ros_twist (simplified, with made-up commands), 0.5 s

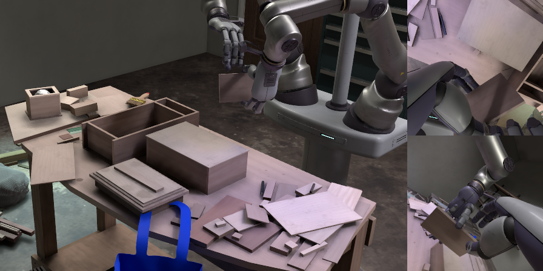R 501 -41 264, 36 37 -86, 34 80 49, 44, tips 16 37 137, 27 98 138, 5 97 138, -16 99 134. L 491 16 209, -39 -84 -39, -18 -35 92, 75, tips 16 -3 137, 26 -94 138, 6 -94 138, -11 -28 71. Camera 1684 1038 790, -64 -64 -42, -72 70 4

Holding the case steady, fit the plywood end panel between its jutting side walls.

right_twist: {linear: {x: 0.001, y: 0.002, z: -0.006}, angular: {x: -0.01, y: 0.00, z: -0.01}}
right_gripper: {position: 0.032}
right_thumb: {thumb_x: 0.002, thumb_y: 0.007, thumb_z: -0.002}
right_index: {index_x: 0.000, index_y: 0.000, index_z: 0.000}
right_middle: {middle_x: 0.000, middle_y: 0.000, middle_z: 0.000}
right_ring: {ring_x: 0.000, ring_y: 0.000, ring_z: 0.000}
left_twist: {linear: {x: 0.000, y: 0.000, z: 0.000}, angular: {x: 0.00, y: 0.00, z: 0.00}}
left_gripper: {position: 0.060}
left_thumb: {thumb_x: 0.000, thumb_y: 0.000, thumb_z: 0.000}
left_index: {index_x: 0.000, index_y: 0.000, index_z: 0.000}
left_middle: {middle_x: 0.000, middle_y: 0.000, middle_z: 0.000}
left_ring: {ring_x: 0.000, ring_y: 0.000, ring_z: 0.000}
